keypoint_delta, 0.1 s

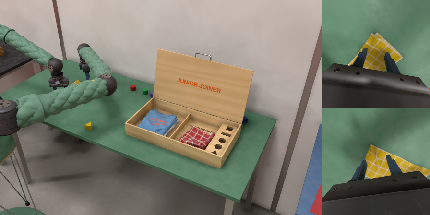R -503 1098 1977, -1 100 0, 17 1 -98, 56. L -630 1099 1763, 1 100 2, -100 1 -2, 50. Base. Camera 1172, 0 56 83, 100 0 0

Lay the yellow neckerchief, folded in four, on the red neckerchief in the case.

R502490495501500499493500498 L493490507501500512500500491 B500500500
